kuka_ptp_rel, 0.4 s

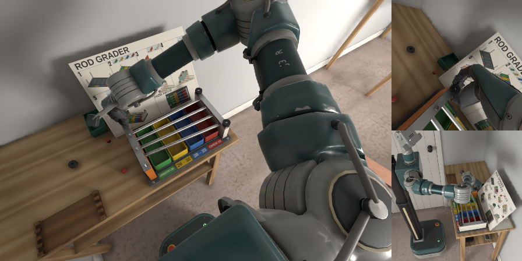R joints 100 33 -119 111 -129 48 -105, 535 -4 134, -1 0 -100, 92 40 -1, 21, tips 16 30 124, 23 65 124, 6 67 125, -10 40 60, -21 39 54. Torso joints 701. Base. Head -32 59. Camera 112 -40 627, 44 -27 -86, -53 -85 0

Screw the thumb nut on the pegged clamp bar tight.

PTP_REL {A1 -4.70, A2 -11.74, A3 6.12, A4 -5.40, A5 5.02, A6 33.48, A7 39.05}
GRIP(6.8)
SET_thumb({thumb_x -1.1, thumb_y 0.3, thumb_z -0.4})
SET_ring({ring_x 0.2, ring_y 0.9, ring_z -2.4})
SET_little({little_x -0.2, little_y 0.6, little_z -1.5})
SET_torso({t1 1.3})
